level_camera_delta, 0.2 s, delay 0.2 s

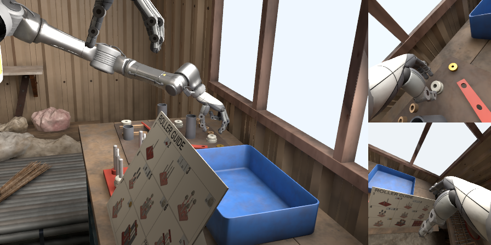R -110 99 717, 0 100 0, 100 0 -8, 104, tips 9 -10 133, 25 112 135, 7 113 135, -11 113 131. L 129 510 1376, 0 100 0, -100 0 3, 44, tips 14 -21 134, 26 -81 135, 7 -81 135, -11 -43 71. Base. Camera 569, 1 33 94, 100 -4 0

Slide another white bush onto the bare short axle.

R500500500 L501526500500500500490t501495500i500505500m500507500r500500500 B500500500
